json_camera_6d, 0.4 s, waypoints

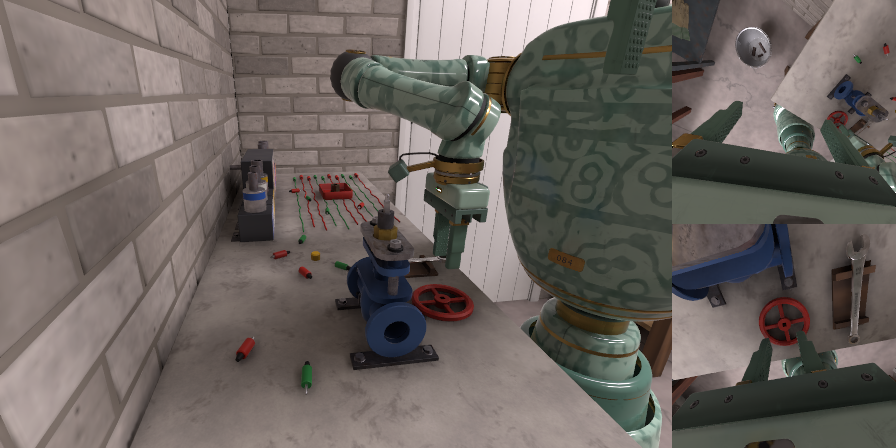R 175 48 555, 0 93 36, -15 -35 92, 36. L 198 -82 155, 0 94 35, -48 -31 82, 110. Base. Camera 334, 0 -94 -35
{"right": {"position": [0.175, 0.048, 0.555], "rotation": [-0.988, 0.052, -0.144, -0.153, -0.352, 0.923], "gripper": 0.036}, "left": {"position": [0.198, -0.082, 0.155], "rotation": [-0.875, 0.172, -0.453, -0.484, -0.306, 0.820], "gripper": 0.110}, "base": [0.000, 0.000, 0.000]}

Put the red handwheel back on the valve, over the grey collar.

{"right": {"position": [0.177, 0.100, 0.576], "rotation": [-0.988, 0.053, -0.145, -0.154, -0.350, 0.924], "gripper": 0.036}, "left": {"position": [0.198, -0.082, 0.155], "rotation": [-0.875, 0.171, -0.453, -0.484, -0.306, 0.820], "gripper": 0.110}, "base": [0.000, 0.000, 0.000]}
